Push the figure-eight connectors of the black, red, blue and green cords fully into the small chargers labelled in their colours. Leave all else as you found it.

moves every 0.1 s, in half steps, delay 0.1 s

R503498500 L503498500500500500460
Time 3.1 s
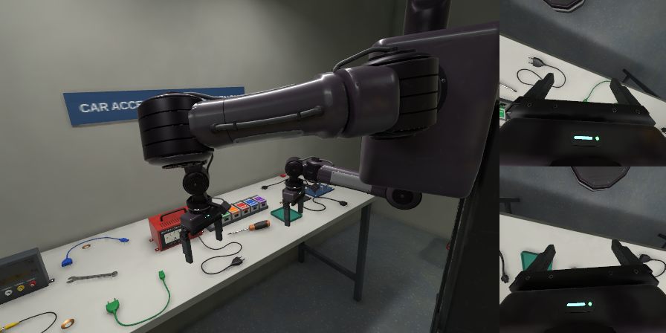C517 R539620466500600500442500418110e616575421 L462605401500600500442500418110e475508334

R506488505502504503500 L498502501501502502460
R512472513505508506500 L491506501504504505460
R519454523508514511500 L483510500506506508500
R522438531511520515500 L478512501508508511500
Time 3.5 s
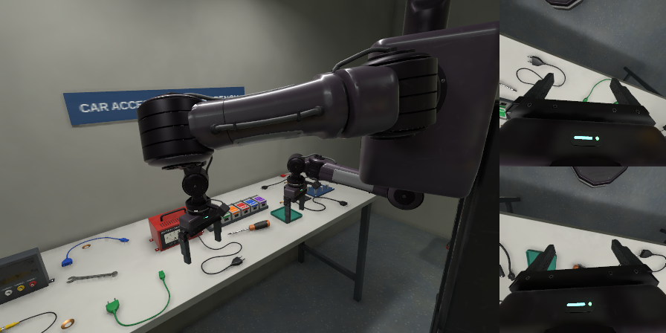C517 R541614469495600504437500422110e618575419 L459606401497600502440500420101e475508333

R529430541513524515500 L475514503509508513460
R534426547516526516500 L470516507511510515460
R540432555518532514500 L465518506513512515500
R546440561518536514500 L465518506513512515500
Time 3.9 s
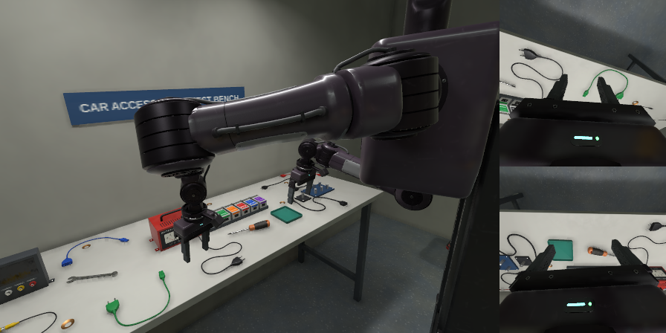C517 R548599479486597517422500437110e623574418 L452610402487599511434500425046e476510329

R551450567518540512500 L467518506512510513500
R557460572516544508500 L470516507512510513500
R557468570515542507500 L475514506511508512500
R552474561514538505500 L479512505510508510500
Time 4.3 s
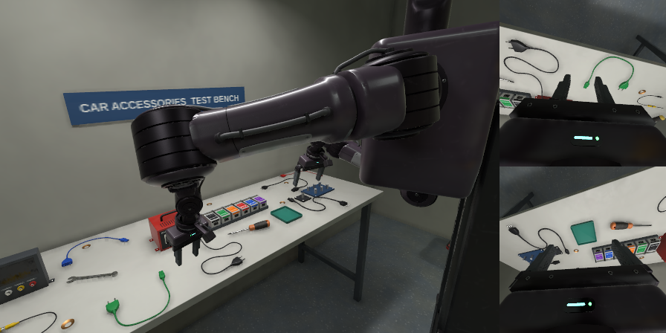C517 R559589494487593534407500464110e631573424 L445614404479596521428500430046e477512325

R543480550511532502500 L482508503509506509500
R534486537508522501500 L487506502506504505500
R522490524506514501500 L493504500505504504500
hold
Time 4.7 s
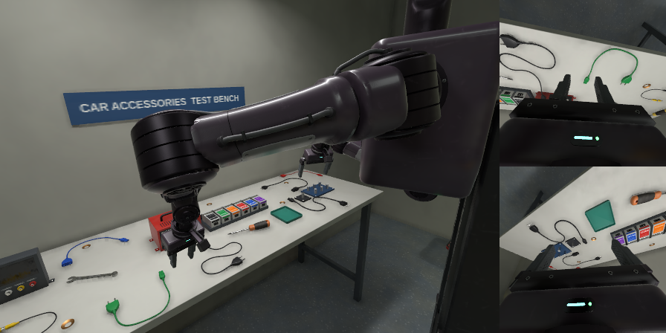C517 R566586503493591541402500482110e636572429 L442616404476593527426500433046e477513323

hold
hold
hold
R504500499
R506500498 L504498499
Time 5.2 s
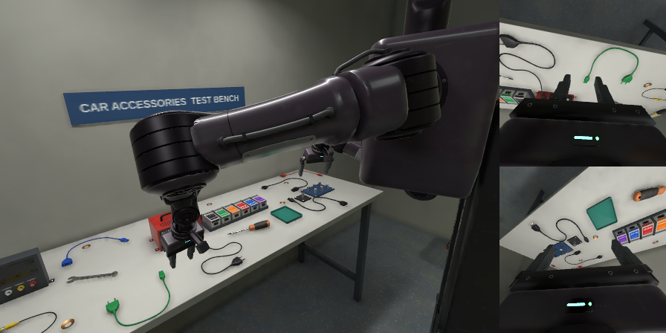C517 R566586503493591542402500483110e636572430 L442616404476593527425500433046e477513323

hold
hold
hold
B503498499
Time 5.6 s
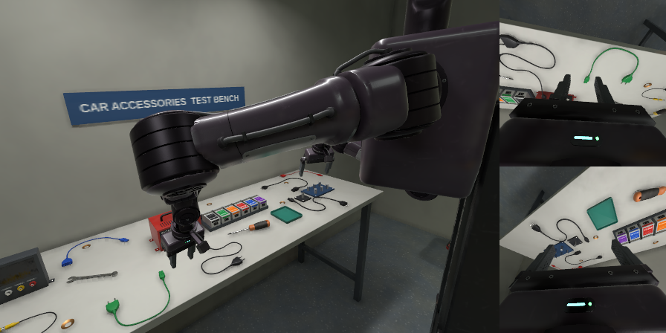C517 R567586503493591542402500483110e636572429 L442616404476593527425500433046e477513323

B510491497
B519482494
B528474492
B536468490
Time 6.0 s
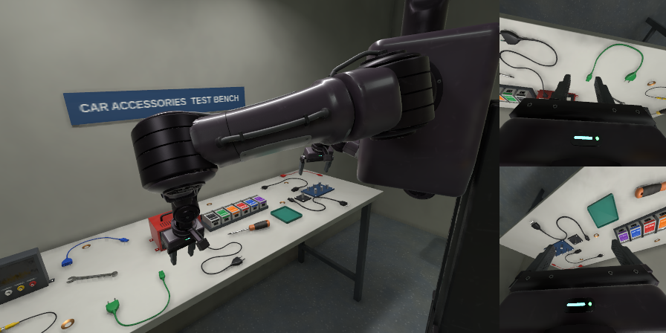C517 R567585510493590542401500484110e635572439 L441616412476593528425500434046e474513336

B541463488
L501498502 B544460487
B545459486
B543460487
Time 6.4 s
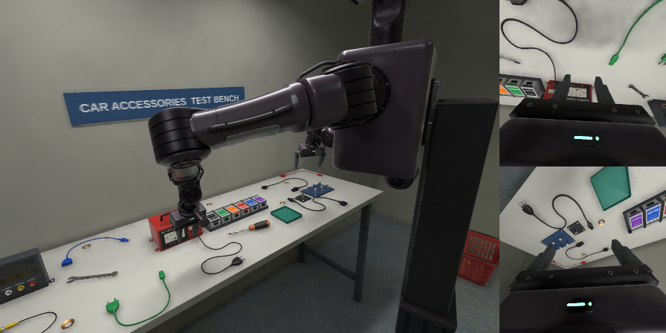C517 R566586537495591542401500488110e632572463 L437616445477593528422500437046e468513365

B539463488
B534468490
B528475492
B519483494
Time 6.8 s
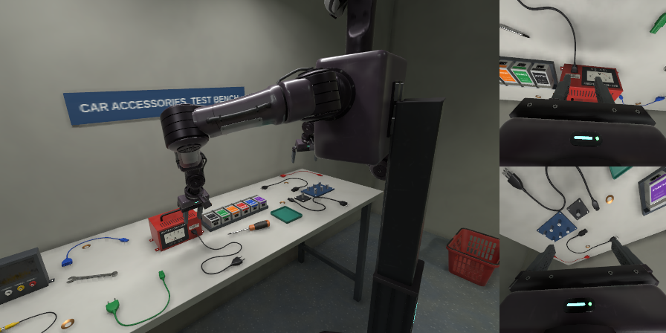C517 R568586561496591542400500491110e631572482 L436616472478593529420500440046e463513389

B509492497
hold
hold
hold
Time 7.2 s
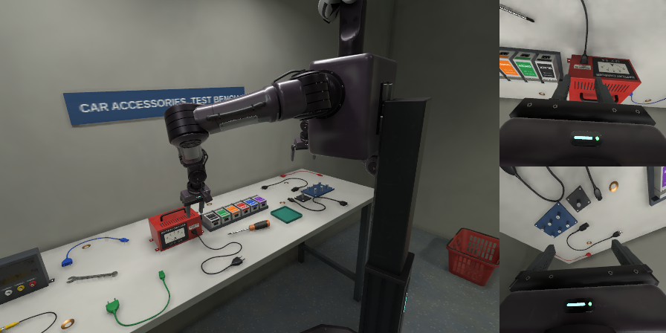C517 R569586565497591542400500492110e632572484 L435616478478593529420500440046e463513393

hold
hold
hold
hold
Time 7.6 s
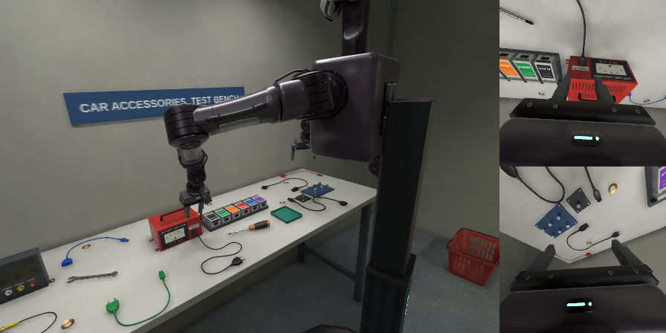C517 R568586565497591542400500492110e631572485 L435616478479593529420500441046e463513394

hold
hold
L502500499
L498518504504500502500
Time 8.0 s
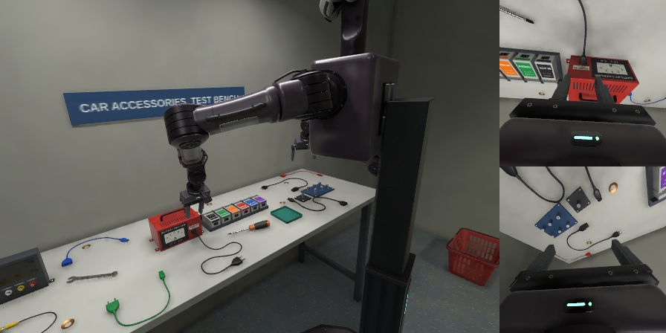C517 R568586564497591542400500492110e631572485 L435616477478593529420500440046e463513393

L496538508507500507500
L494550509511500509500
L493554510511500509500
L493552507510500507500
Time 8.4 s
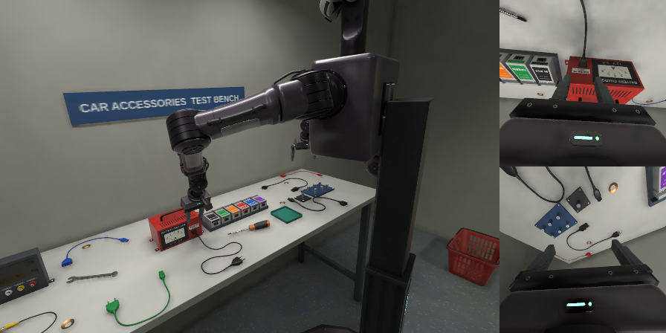C517 R568586565497591542400500492110e631572485 L434625479474590535420500440046e464520395

L496548508510500507500
L498542504e507524520
L500536503505500504500
L501530502
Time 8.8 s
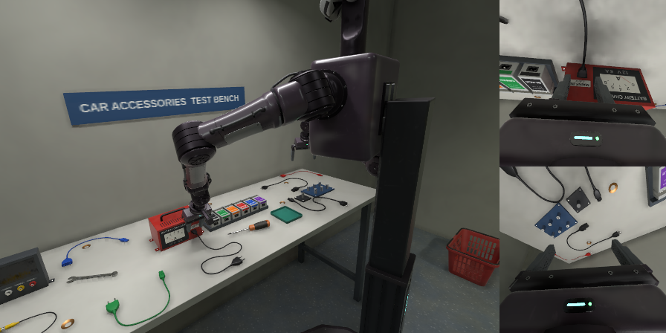C517 R568586565497591542400500492110e631572485 L432636481471587539420500441046e466525398

L503526498
L502518499
L502512499
hold
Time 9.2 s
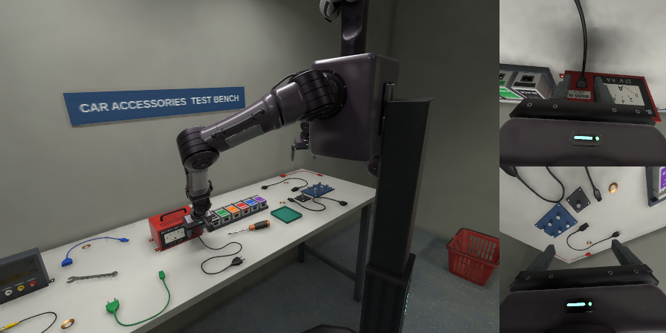C517 R568586565497591542400500492110e631572485 L432641481470586540420500440046e467529399

hold
hold
L502498499500498500460
L502498499500498500460
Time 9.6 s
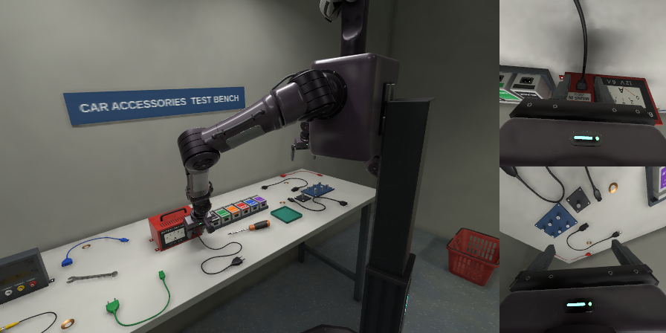C517 R568586565497591542400500492110e631572485 L432642481470586540420500440046e467529399

L502500499500500500460
L502498499
hold
L502498499500500500468
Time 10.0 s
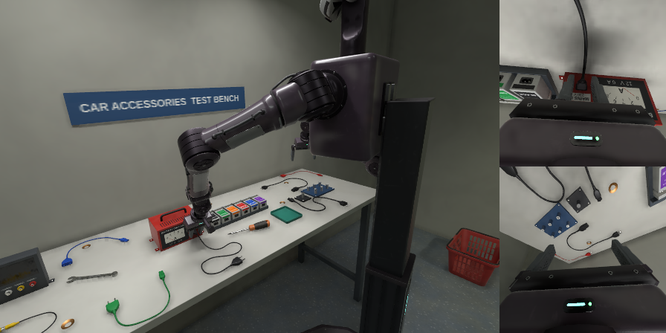C517 R568586565497591542400500492110e631572485 L433642481470587540420500440019e467529399

hold
hold
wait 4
L511498485
L523498471
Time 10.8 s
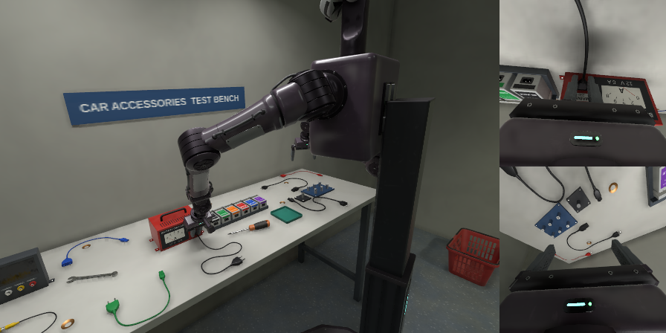C517 R568586565497591542400500492110e631572485 L433642481470586540420500440018e467529399

L548498463
L572498463e498492477
L586496490499504498500
L572494522
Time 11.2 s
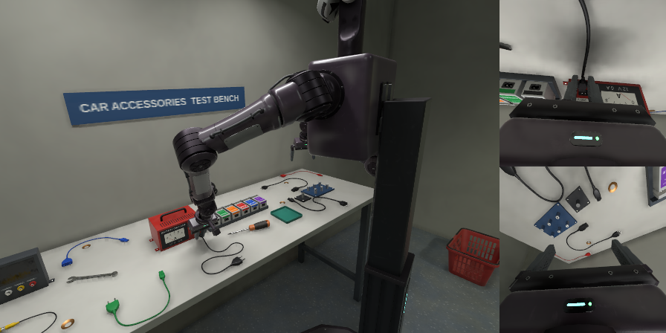C517 R568586564497591542400500492110e631572484 L442641476470586540420500440018e467527393

L570502536
L566504541
L555506542e507516537
L544504545e507514544
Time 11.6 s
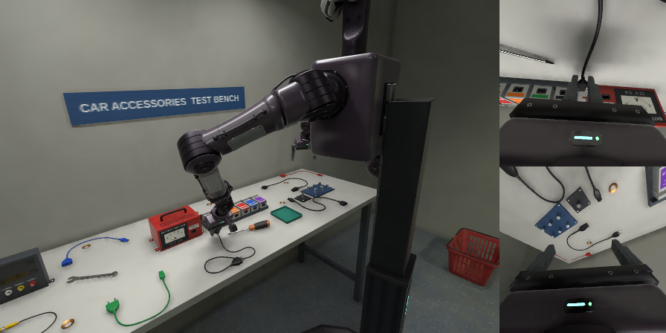C517 R568586565497591542400500492110e631572485 L457642483470587540420500441018e468531399

L522500534
L501500519
L491500511
L491500509
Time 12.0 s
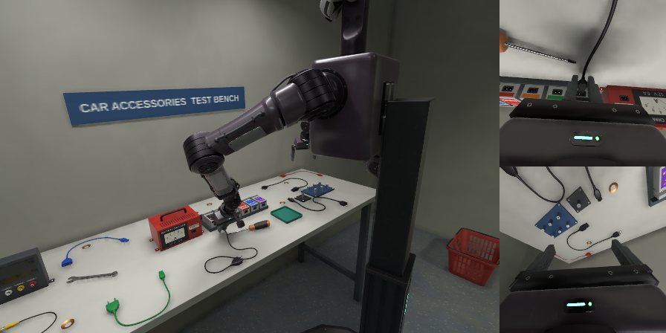C517 R569586565497591542400500492110e631572485 L460643490470586540420500441018e469533404

L496500505
L500498503
L500498503
hold
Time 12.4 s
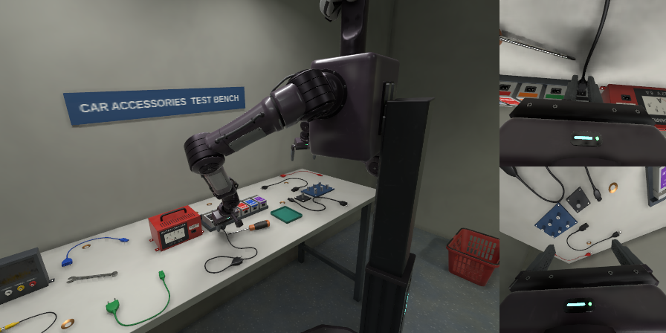C517 R568586565497591542400500492110e631572485 L459643492470587540420500441018e469533405

hold
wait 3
L499500496
hold
hold
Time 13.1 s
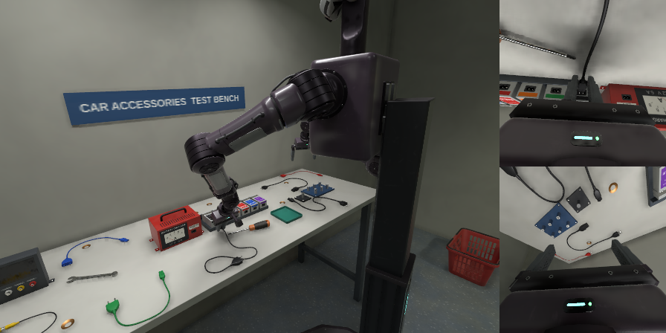C517 R568586565497591542400500492110e631572485 L459643492470587540420500441018e469533405

hold
L500498500
L500498503
hold
hold
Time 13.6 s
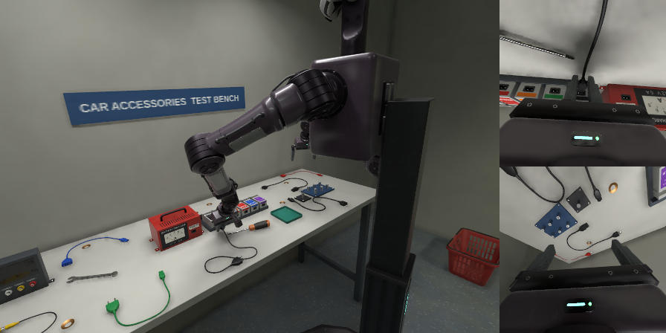C517 R568586565497591542400500492110e631572485 L458643492470586540420500441018e469533405

hold
L501496502
L501496504503498500500
L499496506
L499498506
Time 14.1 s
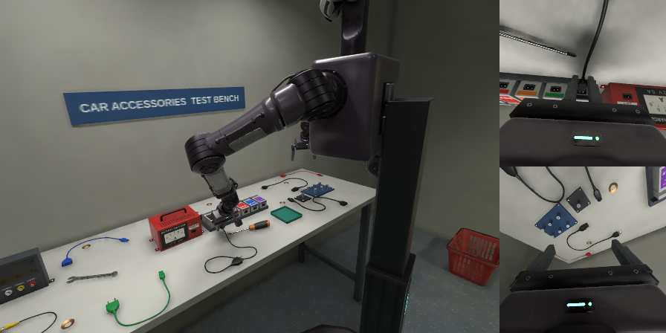C517 R568586565497591542400500492110e631572485 L458643493470586541420501440018e469533405

L497498507
L496498505
L495498506
L494498509
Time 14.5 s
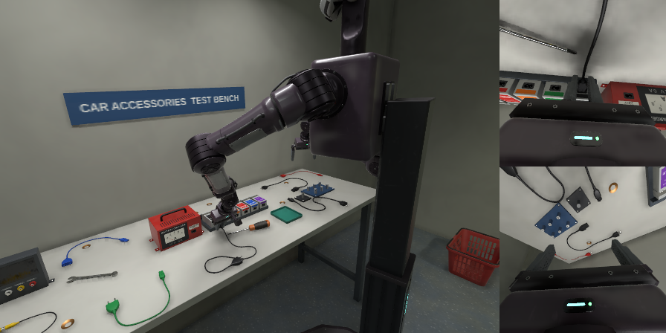C517 R568586565497591542400500492110e631572485 L457643495470586541420501440018e470534407

L496498508
L493498510
hold
hold
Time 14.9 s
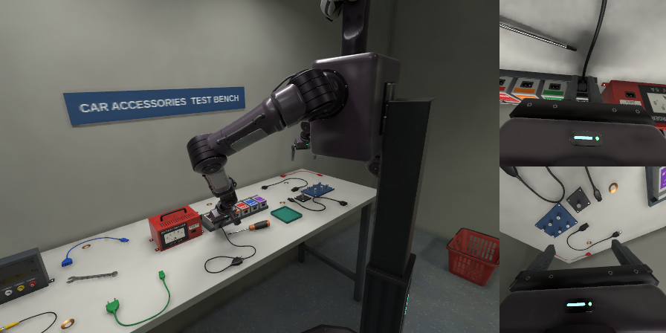C517 R568586565497591542400500492110e631572485 L456643495470586541420501440018e470534408

hold
hold
L494498509
L492498513
L487498517
